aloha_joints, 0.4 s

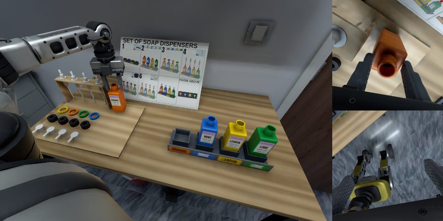R joints 149 47 -101 101 136 -113 59, 310 -211 444, 0 0 -100, 0 -100 0, 110. L joints 76 84 -75 84 -92 92 -137, 390 536 135, 0 0 -100, 68 -73 0, 45. Torso joints 479. Base. Head 37 42. Camera 107 50 469, 59 45 -67, 60 -80 0
[1.333, 1.459, -1.303, 1.462, -1.599, 1.600, -2.389, 0.40, 2.593, 0.825, -1.768, 1.759, 2.380, -1.976, 1.038, 1.00, 0.479, 0.000, 0.000, 0.000, 0.645, 0.735]

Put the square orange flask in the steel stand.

[1.332, 1.459, -1.302, 1.462, -1.599, 1.600, -2.389, 0.12, 2.593, 0.825, -1.768, 1.759, 2.380, -1.976, 1.038, 1.00, 0.479, 0.000, 0.000, 0.000, 0.643, 0.733]
